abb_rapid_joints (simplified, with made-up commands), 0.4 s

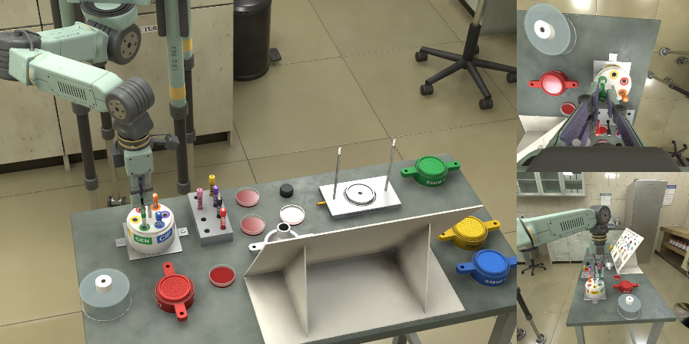R joints 30 113 -83 83 -67 98 -53, 750 146 160, 0 1 -100, -94 -34 0, 12. Torso joints 576. Camera 1940 405 1317, -74 -1 -67, -4 100 2
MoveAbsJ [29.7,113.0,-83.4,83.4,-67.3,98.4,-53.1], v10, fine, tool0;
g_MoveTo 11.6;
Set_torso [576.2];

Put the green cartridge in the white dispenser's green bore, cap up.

MoveAbsJ [30.0,112.1,-84.0,84.6,-68.0,97.4,-52.6], v30, fine, tool0;
g_MoveTo 9.5;
